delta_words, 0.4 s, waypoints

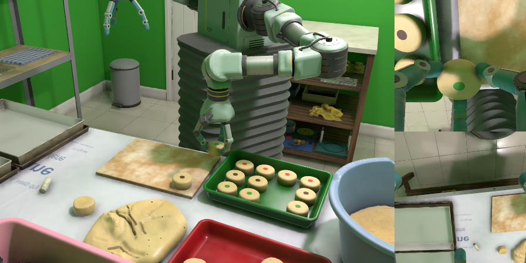R -250 315 1411, 0 100 0, 51 0 -86, 142, tips 0 -82 147, 71 41 147, -71 41 147. L 63 572 1046, 0 100 0, -100 0 -7, 44, tips 0 29 146, 27 -16 146, -27 -15 146. Base. Camera 649, 1 45 89, 100 -2 0

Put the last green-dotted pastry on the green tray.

R right 0 L right 102 up 3 near 143 tipaway 0 close 15t500494498i493504498m506504498 B500500500
